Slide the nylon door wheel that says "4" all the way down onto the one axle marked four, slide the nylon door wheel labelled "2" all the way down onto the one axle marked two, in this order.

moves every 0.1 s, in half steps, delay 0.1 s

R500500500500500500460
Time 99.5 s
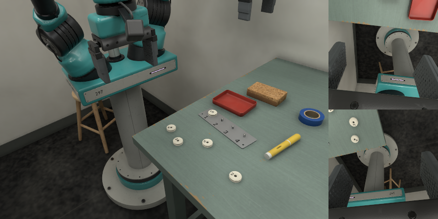C536 R479555354501600500418500443094 L565558436501600500418500443094

R506508509503498502460
R514520522507492507460
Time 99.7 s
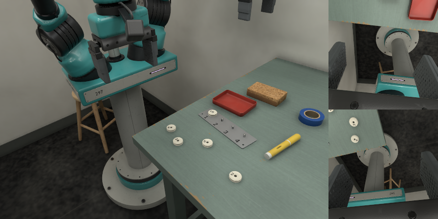C536 R479556355500600500418500443084 L565558436501600500418500443094

R525536541511486512462
R536552561518482517500
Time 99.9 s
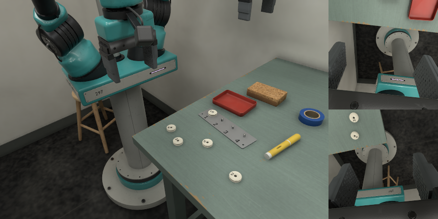C536 R482559359495600504421499438066 L565558436501600500418500443094

R544560571521478519500
R546564572521476522500
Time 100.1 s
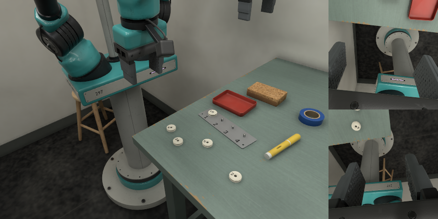C536 R487566367487598511427498432048 L565558436501600500418500443094

R546562572521478522500
R546562572523478520500
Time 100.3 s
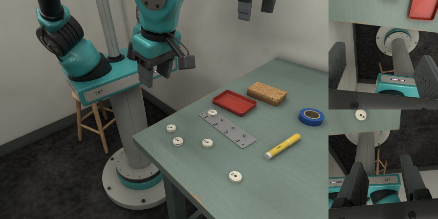C536 R492573375477596518433498426046 L565558436501600500418500443094

R537552559519480518500
R525538541513486513500
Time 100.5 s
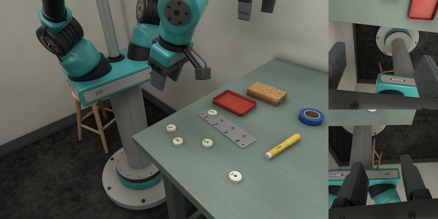C536 R496579382469592523440499420046 L565558436501600500418500443094

R513520523507494507500
R505506511503498502500
